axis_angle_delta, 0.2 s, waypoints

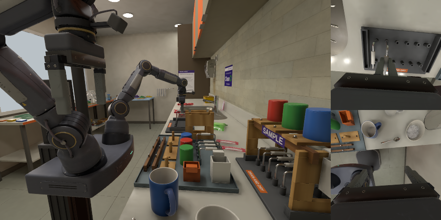R 260 -384 304, 0 0 -100, 0 -100 0, 110. L 436 537 108, 0 0 -100, 0 -100 0, 11. Base. Camera 467 -680 341, -13 98 -18, 99 13 -3

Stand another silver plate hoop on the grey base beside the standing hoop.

right position: 0.0 0.0 0.0; rotation: 0.34 -0.94 -0.01 0.1
left position: 0.0 0.1 -1.1; rotation: 0.65 -0.15 0.74 0.2; gripper: 0.0
base: 0.0 0.0 0.0
